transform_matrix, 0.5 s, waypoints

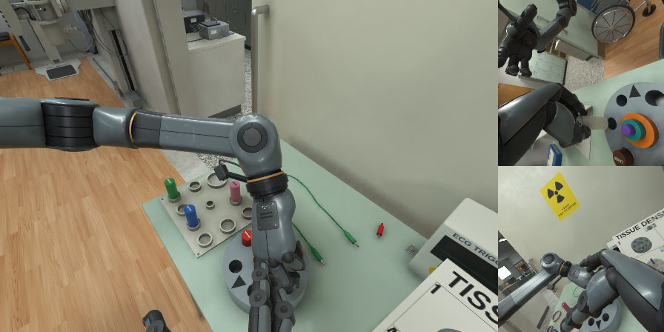R 492 -122 280, 11 95 -29, 99 -9 11, 96, tips 17 -13 122, 29 106 123, 6 107 125, -18 107 121. L 627 -69 142, 38 -25 -89, 57 82 1, 18, tips 16 -28 123, 25 -62 124, 6 -63 125, -13 -42 57. Base. Camera 489 -230 554, 29 68 -67, 91 -41 -2
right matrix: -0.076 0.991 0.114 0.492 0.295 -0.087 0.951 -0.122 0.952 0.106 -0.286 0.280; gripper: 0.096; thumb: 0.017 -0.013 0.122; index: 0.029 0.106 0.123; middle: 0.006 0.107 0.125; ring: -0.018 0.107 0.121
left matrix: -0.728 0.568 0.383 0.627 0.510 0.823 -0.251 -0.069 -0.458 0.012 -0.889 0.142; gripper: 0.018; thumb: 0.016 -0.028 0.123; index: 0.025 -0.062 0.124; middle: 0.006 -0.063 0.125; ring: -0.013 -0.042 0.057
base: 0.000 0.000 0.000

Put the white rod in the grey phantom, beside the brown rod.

right matrix: -0.077 0.991 0.114 0.491 0.296 -0.087 0.951 -0.121 0.952 0.107 -0.286 0.281
left matrix: -0.727 0.567 0.387 0.627 0.507 0.824 -0.254 -0.068 -0.463 0.012 -0.886 0.124; gripper: 0.003; thumb: 0.022 -0.063 0.108; index: 0.023 -0.044 0.117; middle: 0.006 -0.045 0.116; ring: -0.013 -0.043 0.056
